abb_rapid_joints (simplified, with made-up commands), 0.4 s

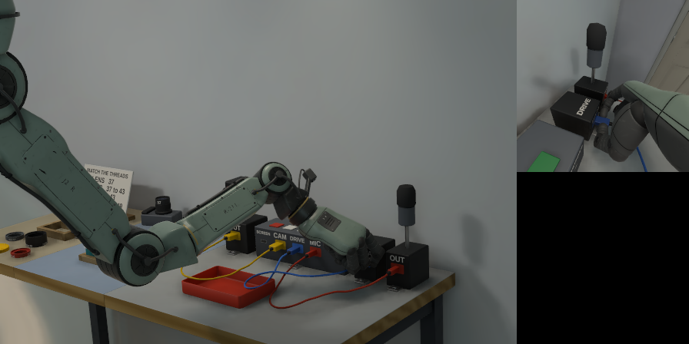R joints -11 29 78 -35 -77 88, 794 35 34, 42 13 -90, 35 -94 3, 2, tips 22 41 128, 29 70 132, 8 54 75, -14 52 67. Torso joints 636. Base. Camera -160 -1366 649, 45 86 -23, 88 -47 -6
MoveAbsJ [-11.5,29.2,77.7,-34.8,-77.0,88.3], v10, fine, tool0;
g_MoveTo 2.3;
Set_thumb [21.8,40.6,127.7];
Set_index [29.1,69.5,131.7];
Set_middle [8.4,54.5,75.1];
Set_ring [-13.5,52.1,67.1];
Set_torso [635.7];
Set_base [0.0,0.0,0.0];

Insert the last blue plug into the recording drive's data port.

MoveAbsJ [-11.6,29.4,77.8,-34.8,-77.1,88.1], v10, fine, tool0;
g_MoveTo 0.0;
Set_thumb [23.7,52.6,121.7];
Set_index [27.5,54.7,122.6];
Set_middle [8.4,54.5,75.2];
